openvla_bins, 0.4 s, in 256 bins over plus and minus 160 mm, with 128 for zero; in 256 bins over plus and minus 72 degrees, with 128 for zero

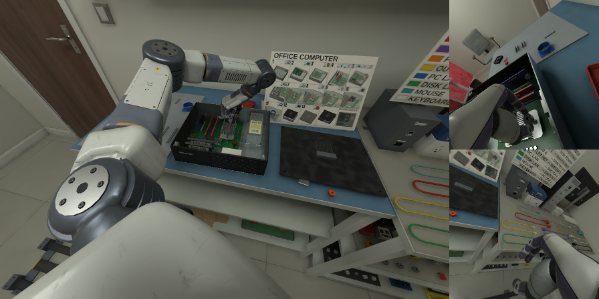R 454 219 234, 0 67 74, 71 -52 47, 37, tips 15 20 124, 24 73 125, 6 73 125, -10 40 66, -22 39 60. L 27 -139 718, 0 67 74, 100 2 -2, 7, tips 15 -32 125, 15 -63 126, 6 -44 74, -10 -41 66, -22 -39 60. Base. Head 45 48. Camera 507, 0 -67 -74

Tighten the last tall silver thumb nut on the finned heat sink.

128 128 128 128 128 128 99 128 128 128 128 128 128 128 128 128 128 128 128 128 128 128 128 128 129 128 128 128 0 129 117 124 130 138 124 128 128 126 128 128 126 129 127 126 128 128 128 128 128
